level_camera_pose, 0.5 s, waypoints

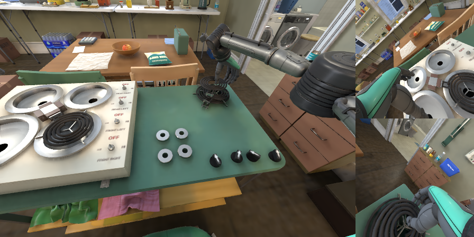R 228 319 561, 0 100 -1, 89 0 46, 38, tips 16 21 124, 22 74 125, 5 73 125, -13 68 122, -28 70 109. L -444 171 254, 0 100 0, 17 0 -99, 96, tips 15 12 123, 21 -106 124, 4 -106 125, -13 -107 122, -28 -104 102. Base. Head -10 33. Camera 1195, 3 73 68, 100 -4 0
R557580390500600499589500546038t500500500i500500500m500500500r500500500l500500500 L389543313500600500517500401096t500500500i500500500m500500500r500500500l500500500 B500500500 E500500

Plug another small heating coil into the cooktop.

R532570387499600498568502573023t503539485i499476493m500487496r500494498
